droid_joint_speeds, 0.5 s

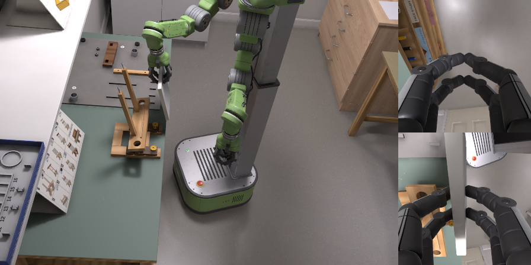R joints -34 -17 80 50 114 165 -21, 378 48 257, -18 6 -98, -94 27 19, 10, tips 18 -19 146, 18 6 146, -18 6 146, -18 -19 146. L joints 62 -27 62 79 116 153 25, 241 501 207, 0 0 -100, -88 47 0, 0, tips 19 6 146, 18 -7 146, -18 -7 146, -18 6 146. Torso joints 844. Base. Camera 786 1432 1579, -27 -60 -76, -95 30 10

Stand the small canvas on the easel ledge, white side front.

[-0.13, 1.06, -0.04, -1.01, 0.07, -0.05, 0.19, 1.00, 0.000, 0.000, 0.000, 0.000, 0.000, 0.000, 0.000, 0.000, 0.000, 0.000, 0.000, 0.000, 0.00, 0.00, -0.01, 0.01, 0.00, -0.01, 0.01, 1.00, 0.000, 0.000, 0.000, 0.000, 0.000, 0.000, 0.000, 0.000, 0.000, 0.000, 0.000, 0.000, 0.002, 0.000, 0.000, 0.000]
